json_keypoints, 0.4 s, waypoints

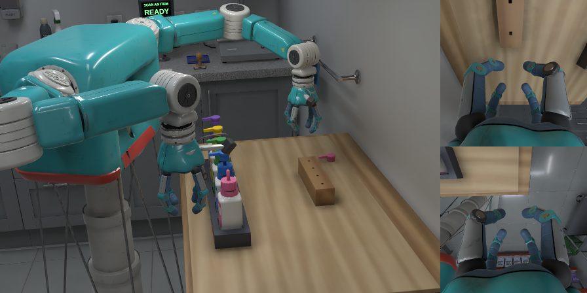R 331 -349 242, 1 0 -100, -49 -87 -1, 41, tips 0 -27 123, 28 0 123, 0 27 123, -28 0 123. L 496 322 144, 0 -1 -100, -46 -89 1, 46, tips 0 30 123, 30 0 123, 0 -29 123, -30 0 123. Base. Camera 609 -1228 730, -21 90 -38, 98 21 -5
{"right": {"points": [329.2, -348.8, 361.5, 346.0, -322.3, 241.7, 316.0, -375.5, 241.3], "thumb": [0.0, -27.2, 123.2], "index": [27.6, 0.0, 123.1], "middle": [0.0, 27.3, 123.0], "ring": [-27.7, 0.0, 123.1]}, "left": {"points": [496.1, 322.8, 264.3, 480.5, 292.7, 144.5, 510.9, 351.1, 144.0], "thumb": [0.0, 29.8, 123.0], "index": [29.7, 0.0, 122.7], "middle": [0.0, -29.4, 123.3], "ring": [-29.7, 0.0, 122.9]}, "base": [0.0, 0.0, 0.000]}

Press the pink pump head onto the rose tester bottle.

{"right": {"points": [329.2, -349.1, 361.2, 346.0, -322.4, 241.4, 315.8, -375.9, 241.0], "index": [28.0, 0.0, 123.2], "middle": [0.0, 27.0, 122.9], "ring": [-27.3, 0.0, 122.5]}, "left": {"points": [577.7, 388.4, 192.6, 562.8, 358.6, 72.7, 593.2, 417.0, 72.5], "thumb": [0.0, 29.9, 123.0], "index": [29.8, 0.0, 122.7], "middle": [0.0, -29.0, 123.2], "ring": [-29.8, 0.0, 122.8]}}
